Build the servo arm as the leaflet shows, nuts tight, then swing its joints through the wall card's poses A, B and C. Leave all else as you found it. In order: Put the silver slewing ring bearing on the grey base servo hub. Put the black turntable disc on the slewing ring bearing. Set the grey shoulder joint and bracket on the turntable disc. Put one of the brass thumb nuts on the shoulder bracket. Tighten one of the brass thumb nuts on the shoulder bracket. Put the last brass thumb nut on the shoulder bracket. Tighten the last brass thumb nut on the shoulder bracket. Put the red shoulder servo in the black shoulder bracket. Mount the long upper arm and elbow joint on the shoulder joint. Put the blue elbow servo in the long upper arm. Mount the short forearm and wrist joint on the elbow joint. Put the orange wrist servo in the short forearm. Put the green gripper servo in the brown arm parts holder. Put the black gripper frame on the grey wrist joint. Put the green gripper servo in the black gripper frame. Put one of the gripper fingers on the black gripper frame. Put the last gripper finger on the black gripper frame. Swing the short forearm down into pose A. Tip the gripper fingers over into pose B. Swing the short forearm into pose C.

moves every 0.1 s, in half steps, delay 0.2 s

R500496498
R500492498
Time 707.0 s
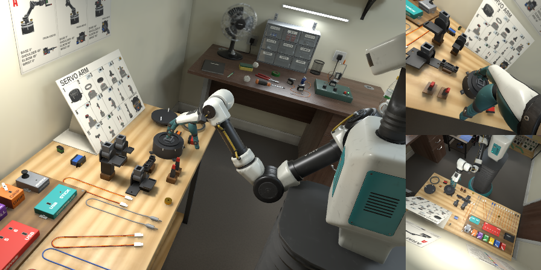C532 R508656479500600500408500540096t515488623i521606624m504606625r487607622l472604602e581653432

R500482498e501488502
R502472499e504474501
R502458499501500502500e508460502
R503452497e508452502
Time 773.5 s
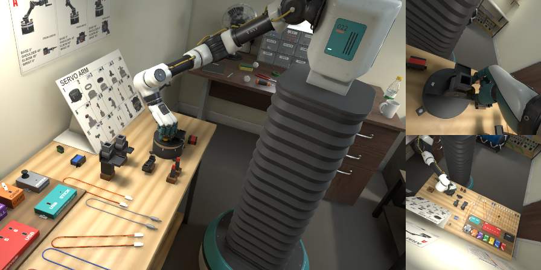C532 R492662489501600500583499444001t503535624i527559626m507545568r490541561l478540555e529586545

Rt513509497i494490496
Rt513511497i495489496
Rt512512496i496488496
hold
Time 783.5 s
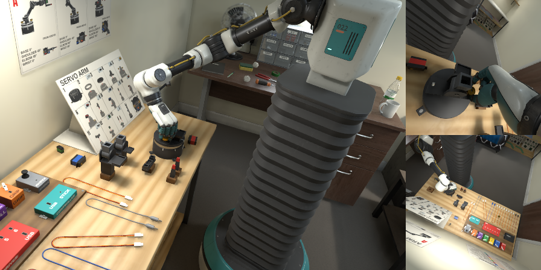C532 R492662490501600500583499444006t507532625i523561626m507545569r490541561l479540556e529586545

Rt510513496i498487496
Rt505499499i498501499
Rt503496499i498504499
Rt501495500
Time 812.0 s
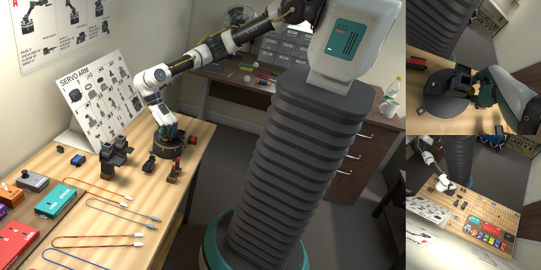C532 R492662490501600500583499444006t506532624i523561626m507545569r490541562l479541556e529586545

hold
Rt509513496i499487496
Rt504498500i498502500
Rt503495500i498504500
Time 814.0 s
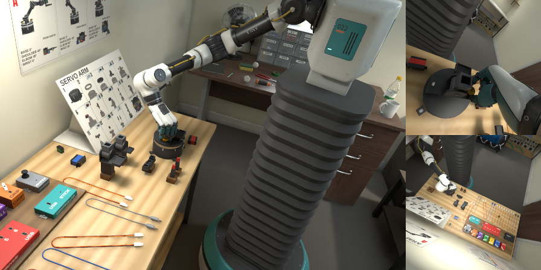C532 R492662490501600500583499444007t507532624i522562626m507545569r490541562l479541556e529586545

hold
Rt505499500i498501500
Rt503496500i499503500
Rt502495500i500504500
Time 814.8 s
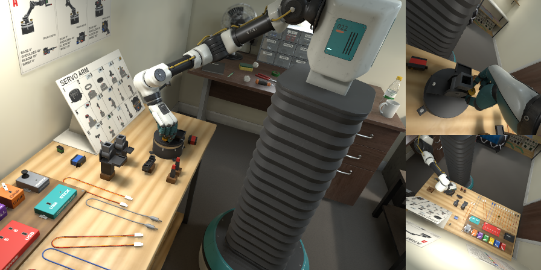C532 R492662490501600500583499444016t513526624i519567626m507545569r490541562l479541556e529586545

Rt494508499i506492499
Rt503510499i498490498
Rt509512499i493486497
Rt511508500i494489497
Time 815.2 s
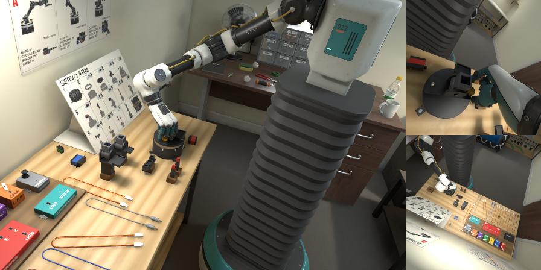C532 R492662489500600500583499444003t501534624i530560626m507545569r490541562l479541556e529586545

hold
Rt511507499i495491497
Rt511508498i494491496
Rt512508498i493491496
Rt513509497
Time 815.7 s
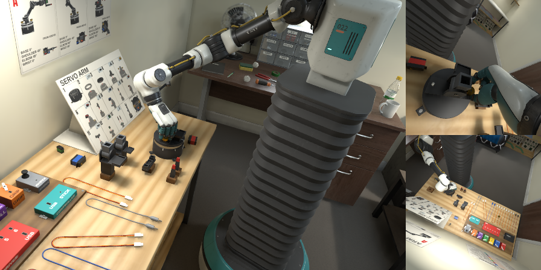C532 R492662489501600500583499444003t504534624i526559626m507545569r490541562l479541556e529586545

Rt513510497i495489496
Rt512512496i495488496
Rt511513496
Rt506500500i497500500
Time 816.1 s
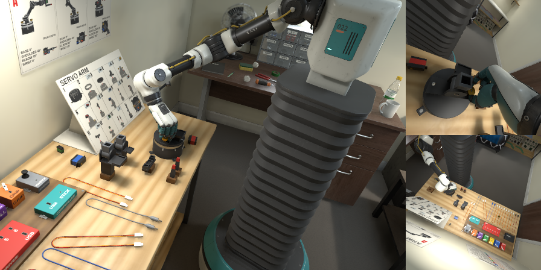C532 R492662490501600500583499444009t511530625i518563626m507545569r490541562l479541556e529586545

Rt503498500i499502500
Rt502495499i500504499
Rt499496499i501503499
Rt493498500i507501500
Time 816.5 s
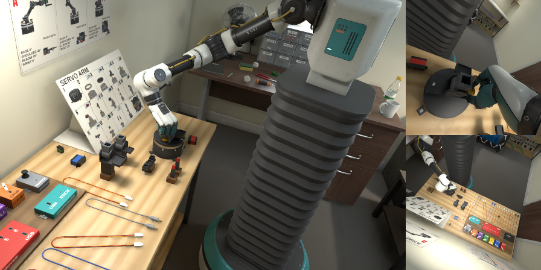C532 R492662490501600500583499444012t516528625i515565627m507545569r490541562l479541556e529586545

Rt486503500i512497500
Rt485507500i514494500
Rt490508500i509493500
Rt499509500i501491499
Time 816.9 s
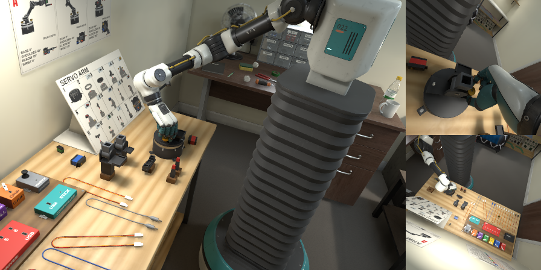C532 R492662490501600500583499444014t506527624i525566626m507545569r490541562l479541556e529586545

Rt507512499i495487497
Rt510512498i493485496
Rt511508499i495490497
Rt511507499i495491497
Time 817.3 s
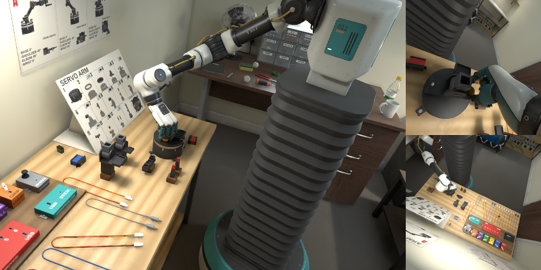C532 R492662489500600500583499444001t502536624i529558626m507545569r490541562l479541556e529586545

Rt511507498i494491496
Rt512507498i493491496
Rt513508498
Rt513510497i494490496
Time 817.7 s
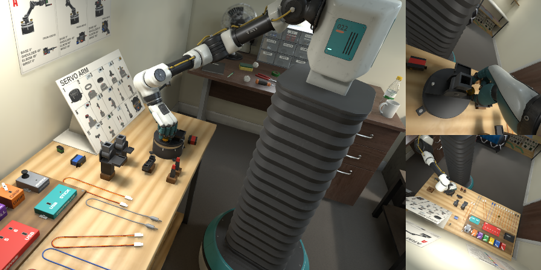C532 R492662490501600500583499444003t504534624i526559626m507545569r490541562l479541556e529586545

Rt513511497i495489496
Rt512512496
hold
Rt504499500i498501500
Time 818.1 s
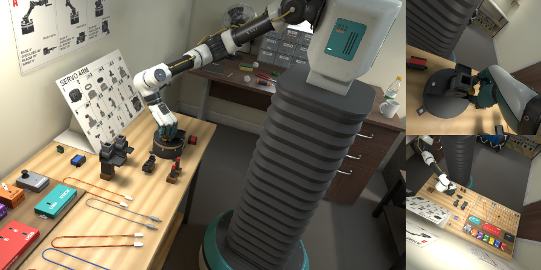C532 R492662490501600500583499444009t512530625i517563626m507545569r490541562l479541556e529586545

Rt502496500i498504500
Rt501495500
Rt495497500i504502500
Rt489501500i511499500
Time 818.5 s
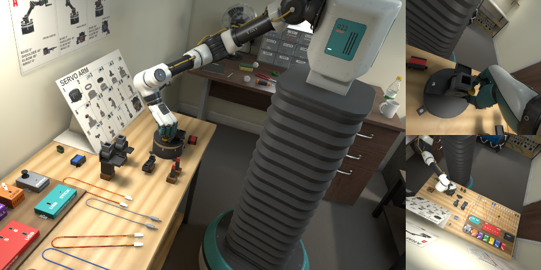C532 R492662490501600500583499444013t517528625i515566626m507545569r490541562l479541556e529586545

Rt485505500i515495500
Rt487507499i512493499
Rt495509500i504492499
Rt504511499i496489498
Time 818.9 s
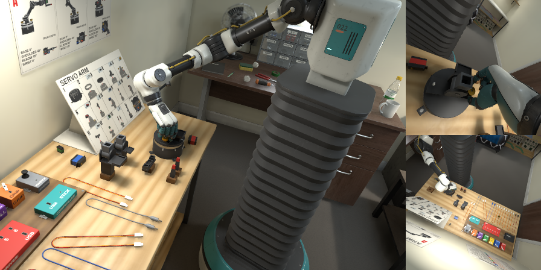C532 R492662490500600500583499444010t502530625i530563626m507545569r490541562l479541556e529586545

Rt510513499i493486497
Rt511508499i494490497
Rt511507499
Rt511507498i495491496
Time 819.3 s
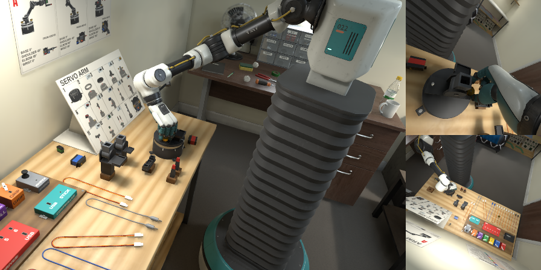C532 R492662489501600500583499444001t502536624i528558626m507545569r490541562l479541556e529586545

Rt512507498i494491496
Rt513508498i494491496
Rt513509497i494490496
Rt513511497i495489496
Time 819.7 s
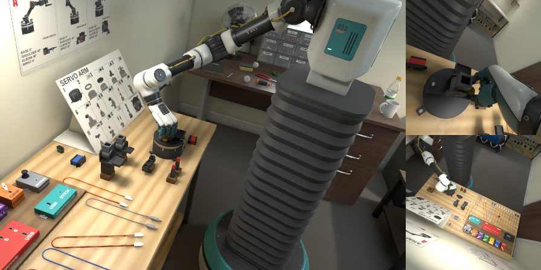C532 R492662490501600500583499444005t505533624i523561626m507545569r490541562l479541556e529586545

Rt512512496i496488496
hold
Rt505499500i497500500
Rt504497500i498503500
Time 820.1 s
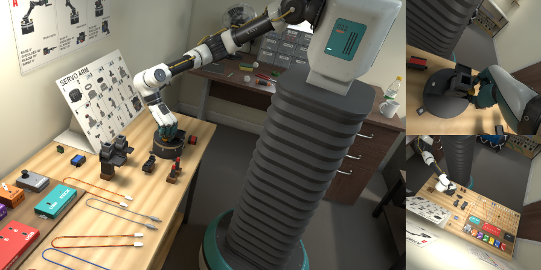C532 R492662490501600500583499444009t513530625i517563626m507545569r490541562l479541556e529586545

Rt503495500i499504500
Rt498496499i502503499
Rt491499500i508500500
Rt485504500i513497500
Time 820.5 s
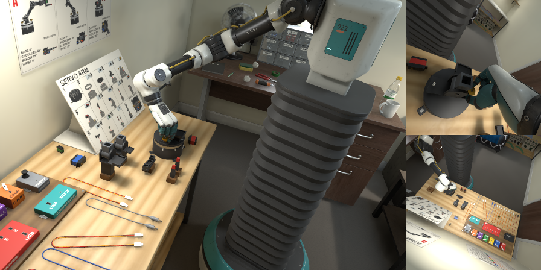C532 R492662490501600500583499444015t517526625i515567626m507545569r490541562l479541556e529586545

Rt485507500i513493500
Rt492508499i507492499
Rt502510499i500490498
Rt508512499i494487497
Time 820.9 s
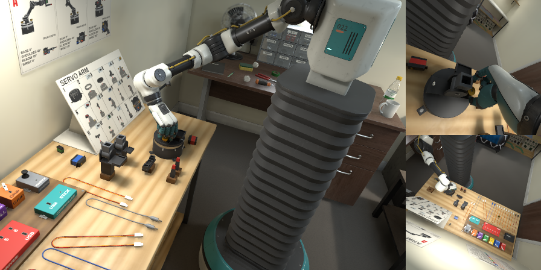C532 R492662489500600499583499444008t500531624i530562626m507545569r490541562l479541556e529586545

Rt510512499i493486497
Rt511508499i495491497
Rt511507499i495491497
Rt511507498i494491496
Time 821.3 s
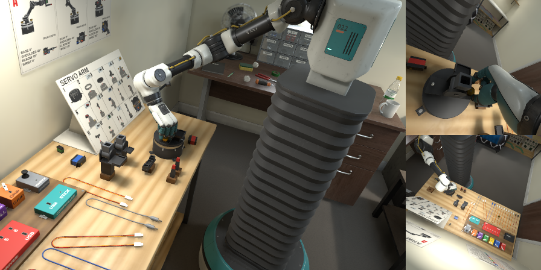C532 R492662489501600500583499444001t503536624i528558626m507545569r490541562l479541556e529586545

Rt512508498i494491496
Rt513509497i494490495
Rt513510497i494489496
Rt513511497
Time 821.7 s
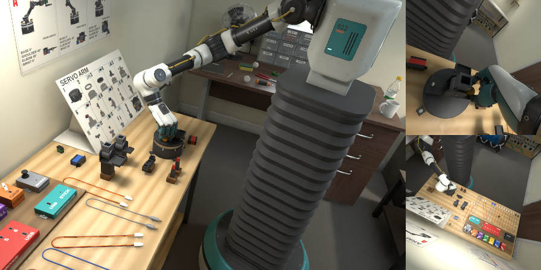C532 R492662490501600500583499444006t506532624i522561626m507545569r490541562l479541556e529586545

Rt511512496i497487496
Rt509513496
Rt504509497i500490497
Rt502501499i500499499
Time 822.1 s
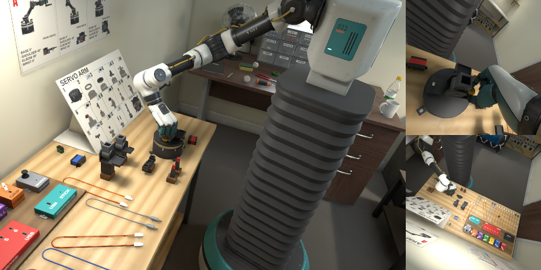C532 R492662490501600500583499444009t515530624i515563626m507545569r490541562l479541556e529586545

Rt502495500i499504500
hold
Rt501497500
Rt499499500i500501500
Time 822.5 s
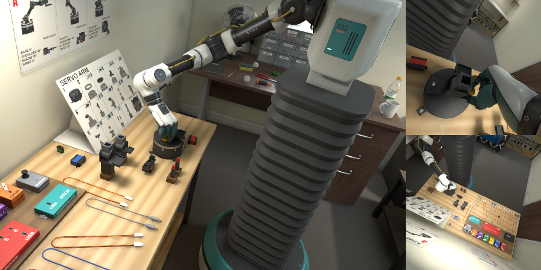C532 R492662490501600500583499444014t517526624i515566626m507545569r490541562l479541556e529586545

Ri501501500
Rt501500500i500500499
Rt499500500i500501499m500500502r500500501
Rm499500502r500500502l500499503
Rt498500500m499500502l500498503
Rt499505500i500496500m499499503r500499503
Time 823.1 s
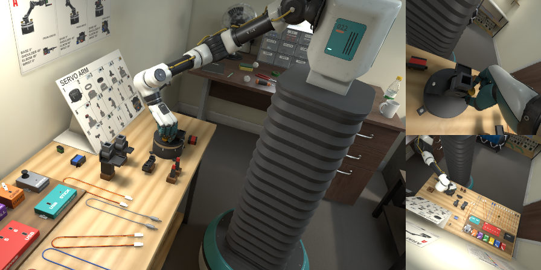C532 R492662490501600500583499444016t516525624i515568625m507545571r490541563l479540557e529586545

hold
Rt500505500i500496500m500499502
Rt500499500i500499500
Rt500504499i500495499r500500499
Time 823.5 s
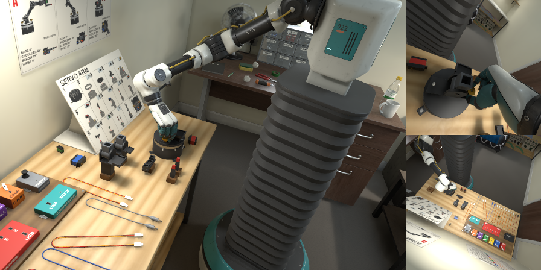C532 R492662490501600500583499444010t515529624i515565625m506544574r490540566l479539559e529586545

Rt500508498i501491498m500500497r500500497l500501498
Rt501512497i502489497l501500497
Rt501511497m500500497r500500497l501501497
Rt501512497i502489497m500500497r500500497l501501498
Rm500500497r500500497l501501498
Rm500500497r500500497l500500498
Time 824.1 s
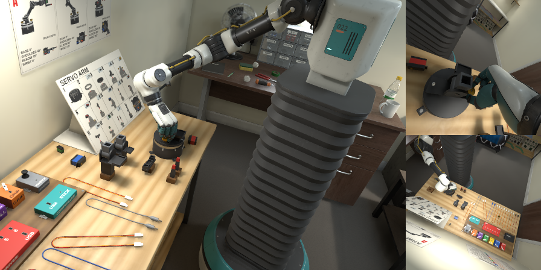C532 R492662490501600500583499444009t515530624i516564625m506544570r490540562l479540556e529586545

Rm500500497r500500497l500500498
hold
Rt501511497m500500497r500501498l500501498
hold
hold
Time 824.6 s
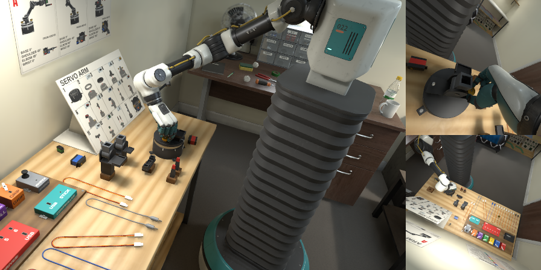C532 R492662490501600500583499444009t515530624i516564625m506544565r491541558l479541553e529586545

Rm500501498r499501499l500501499
hold
hold
Rr500501499
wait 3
Rt501507498i501493498m500500501r500500501l500500501
Rt500496500i500504500m500500502r500499502
Rt498495500i501505500m500500503r500499503l500499502
Rt494497500i506503500l501499502
Rt488502500i511498500m500500502r500500502
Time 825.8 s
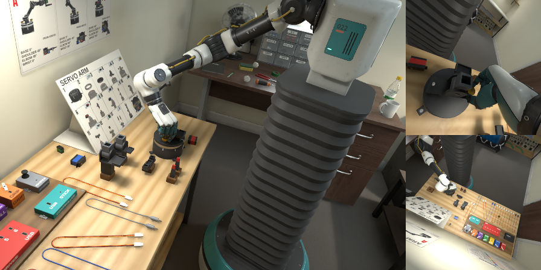C532 R492662490501600500583499444012t515528624i516566625m506545564r490542558l478542552e529586545

Rt486506500i513494500m500500502l501500502
Rt490508500i509493500r500500502
Rt498509500i502492499m500500502
Rt506511499i496489498
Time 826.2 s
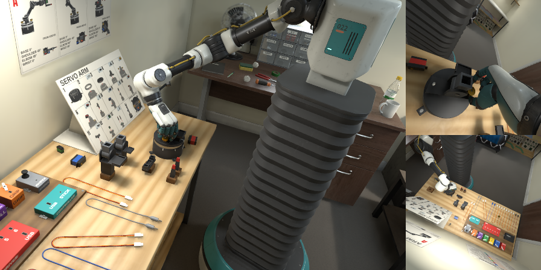C532 R492662490501600500583499444010t502530624i529564626m506545567r490541560l479541555e529586545

Rt510512498i493486496l500500501
Rt511507499i495491497
Rt511507499r500500501
Rt511507499i495492497m500500501
